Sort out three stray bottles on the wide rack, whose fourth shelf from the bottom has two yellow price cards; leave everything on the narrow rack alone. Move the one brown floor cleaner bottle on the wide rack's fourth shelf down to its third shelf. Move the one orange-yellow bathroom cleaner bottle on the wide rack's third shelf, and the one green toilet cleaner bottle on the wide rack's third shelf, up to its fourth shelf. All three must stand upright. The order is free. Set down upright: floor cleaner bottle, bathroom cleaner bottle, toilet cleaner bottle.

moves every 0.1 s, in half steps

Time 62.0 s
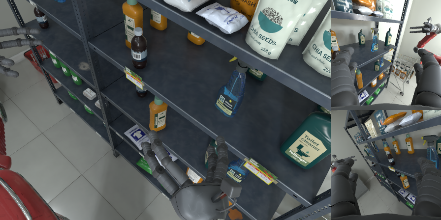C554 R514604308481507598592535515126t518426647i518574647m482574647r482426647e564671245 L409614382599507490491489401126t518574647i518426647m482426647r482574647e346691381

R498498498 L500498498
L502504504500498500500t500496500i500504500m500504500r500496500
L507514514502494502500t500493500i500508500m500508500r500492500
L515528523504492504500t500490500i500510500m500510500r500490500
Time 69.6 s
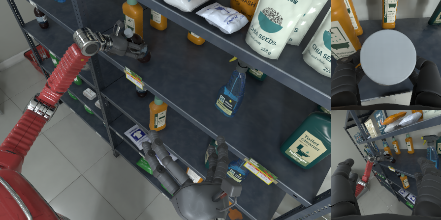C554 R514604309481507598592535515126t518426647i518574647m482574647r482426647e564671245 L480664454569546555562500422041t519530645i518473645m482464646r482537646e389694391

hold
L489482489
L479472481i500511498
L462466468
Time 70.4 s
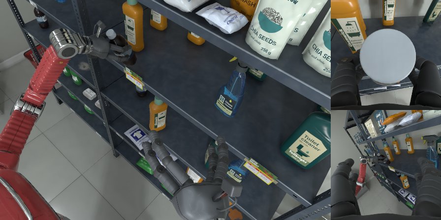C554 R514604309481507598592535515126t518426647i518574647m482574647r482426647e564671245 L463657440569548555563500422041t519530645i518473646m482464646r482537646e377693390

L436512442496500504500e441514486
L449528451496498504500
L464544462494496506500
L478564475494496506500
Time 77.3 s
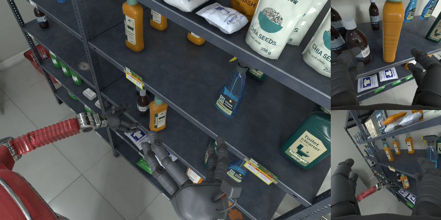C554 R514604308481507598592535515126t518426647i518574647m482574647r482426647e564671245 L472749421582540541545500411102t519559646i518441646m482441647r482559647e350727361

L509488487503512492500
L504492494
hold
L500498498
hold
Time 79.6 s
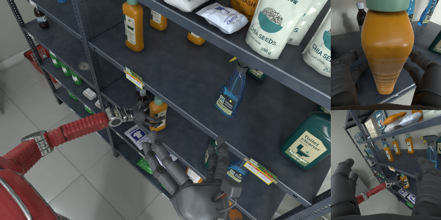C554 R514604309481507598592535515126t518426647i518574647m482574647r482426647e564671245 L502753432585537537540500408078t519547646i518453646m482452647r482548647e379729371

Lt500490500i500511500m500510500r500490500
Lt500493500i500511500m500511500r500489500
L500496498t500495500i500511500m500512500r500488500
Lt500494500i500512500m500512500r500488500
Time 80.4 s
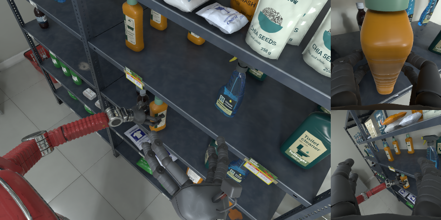C554 R514604308481507598592535515126t518426647i518574647m482574647r482426647e564671245 L502753432585537537540500408053t519534647i518464646m482465647r482534647e380729371

Lt500484495i500533490m500533490r500472492
Lt500481495i500532491m500532490r500470491
Li500530491m500530490
Li500529491r500470491
hold
L500486498
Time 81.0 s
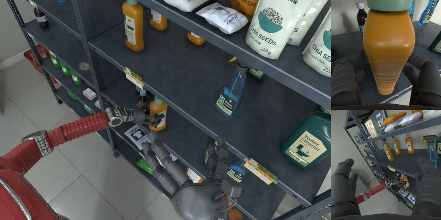C554 R514604309481507598592535515126t518426647i518574647m482574647r482426647e564671245 L502753432585537537540500408050t519533646i518467646m482468646r482534646e380729371

L500476498
L500464498
L498456500
L498466498
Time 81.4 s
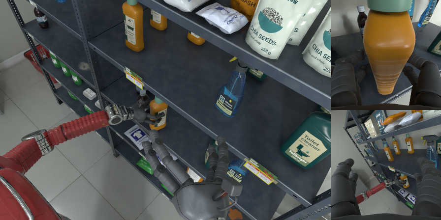C554 R514604309481507598592535515126t518426647i518574647m482574647r482426647e564671245 L502749432585537537540500408050t519533646i518467646m482468646r482534646e379728371

L496478498
hold
hold
hold
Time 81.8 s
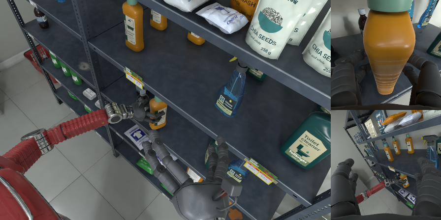C554 R514604309481507598592535515126t518426647i518574647m482574647r482426647e564671245 L502747432585537537540500408050t519533646i518467646m482468646r482534646e379728372

hold
L498490494
hold
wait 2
L485484491
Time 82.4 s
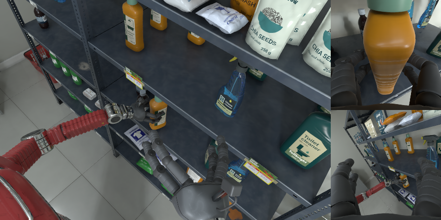C554 R514604309481507598592535515126t518426647i518574647m482574647r482426647e564671245 L502747432585537537540500408050t519533646i518467646m482468646r482534646e379728372

L469478484
L452480471
L441486458
L436494444
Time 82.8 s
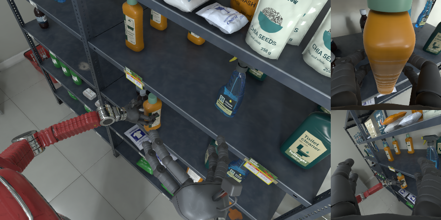C554 R514604309481507598592535515126t518426647i518574647m482574647r482426647e564671245 L493744426585537537540500408050t519533646i518467646m482468646r482534646e369729369

L440500436
L450502433
L460492438
L473474450
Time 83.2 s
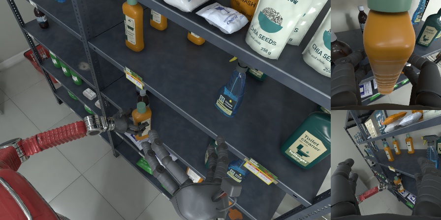C554 R514604309481507598592535515126t518426647i518574647m482574647r482426647e564671245 L482745413585537537540500408050t518533646i518467646m482468646r482534646e356731361

L481454457
L490430471
L495410478500498498500
L499394484
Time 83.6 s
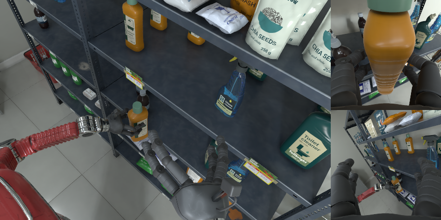C554 R514604309481507598592535515126t518426647i518574647m482574647r482426647e564671245 L479732406585536538541500409050t518533646i518467646m482468646r482534646e353730360

L503388488500498500500
L505386490
L505382490500498500500
L503388488500498500500
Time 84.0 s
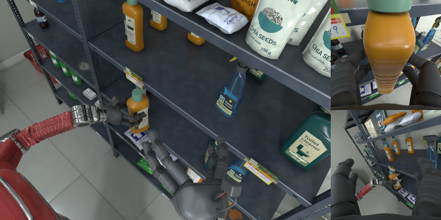C554 R514604309481507598592535515126t518426647i518574647m482574647r482426647e564671245 L481709404584537539542500409050t518533646i518467646m482468646r482534646e359724369

L503382488502496498500
L501386488e553468541
L503386488500498500500e557462542
L505384490500496500500e561450546
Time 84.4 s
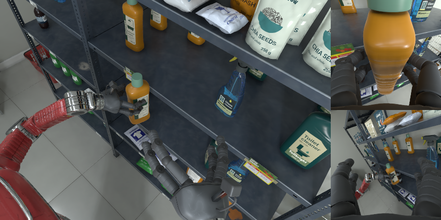C554 R514604309481507598592535515126t518426647i518574647m482574647r482426647e564671245 L482684402583537541544500410050t518533646i518467646m482468646r482534646e370716379

L507388492
L512384497502496498500
L518394505502496498500
L527408516500496498500
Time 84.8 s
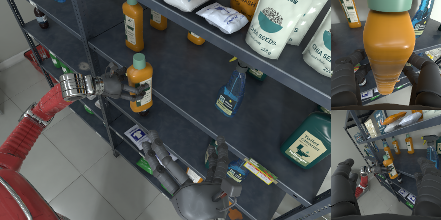C554 R514604309481507598592535515126t518426647i518574647m482574647r482426647e564671245 L485662402582537544547500412050t518533646i518467646m482468646r482534646e384702388

L536422530500494500500
L549442547502492500500e567464510
L560458560502492498500
L568476568500494498500
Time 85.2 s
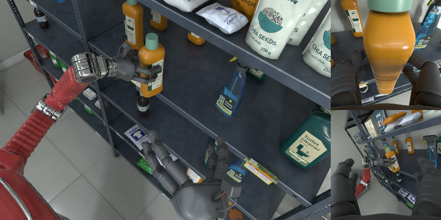C554 R514604309481507598592535515126t518426647i518574647m482574647r482426647e564671245 L496651413580537548551500414050t518533646i518467646m482468646r482534646e399693390

L571484570502494498500
L566496562502494498500
L559502552
L551510541502498498500e539500489
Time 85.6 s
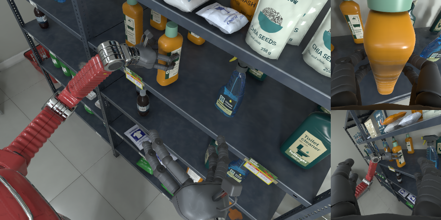C554 R514604309481507598592535515126t518426647i518574647m482574647r482426647e564671245 L511651428578537551555500416050t518533646i518467646m482468646r482534646e410688389

L540518530
L527524518
L515524509
L502516502
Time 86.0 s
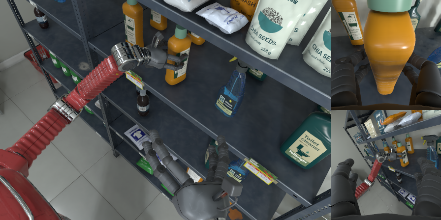C554 R514604309481507598592535515126t518426647i518574647m482574647r482426647e564671245 L519657433578537551555500416050t518533646i518467646m482468646r482534646e414690388

L498508496
L496500494
hold
hold
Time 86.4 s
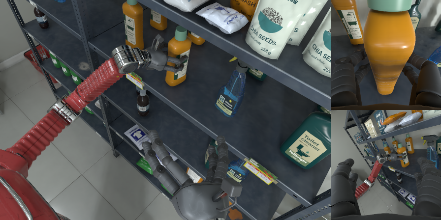C554 R514604309481507598592535515126t518426647i518574647m482574647r482426647e564671245 L519659433578536551555500416050t519533646i518467646m482468646r482534646e413692387

hold
L498502498t500490498i500515497m500515497r500484497
Lt499500500i500501500m500500501r500499500
L498502496t500501500i500499500m500499500r500501500
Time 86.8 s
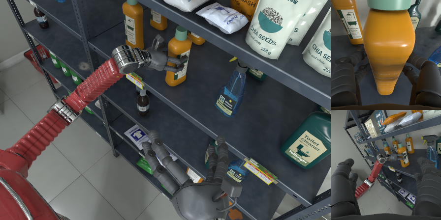C554 R514604309481507598592535515126t518426647i518574647m482574647r482426647e564671245 L519659433578536551555500416052t518534647i518466647m482467647r482535647e413692387

hold
Lt501500500i500501500m500501500
Lt500501500i500501500m500501500r500501500
Rt500501500 Li500500499m500500499
